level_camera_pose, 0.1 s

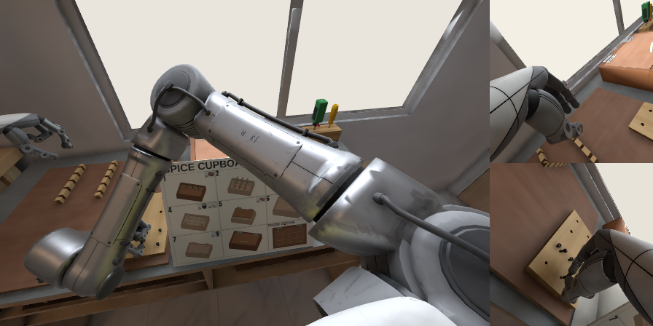R -290 543 262, 30 95 7, -21 0 98, 0, tips 18 41 122, 19 63 124, 7 47 77, -11 44 68. L -520 329 431, 25 96 15, -29 22 -93, 24, tips 15 -30 134, 26 -70 135, 6 -70 136, -11 -44 71. Base. Head -30 41. Camera 591, 0 66 75, 100 0 0
R427636316530595507479500598000t500500500i500500500m500500500r500500500 L370582358525596515471522407024t500500500i500500500m500500500r500500500 B500500500 E500500

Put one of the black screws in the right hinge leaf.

R427634316530595507479500598000t500502499i500498499
